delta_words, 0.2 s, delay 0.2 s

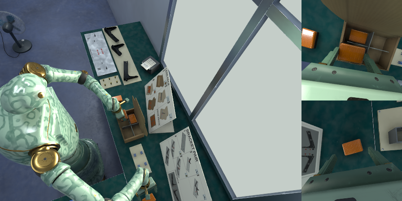R 99 1293 80, 23 89 -40, -87 1 -49, 96. L -83 1264 592, 28 95 13, 39 1 -92, 75. Base. Camera 2177, 8 87 49, 100 -9 0

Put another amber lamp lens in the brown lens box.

R right 0 L right 7 near 20 cw 1 close 2 B500500500
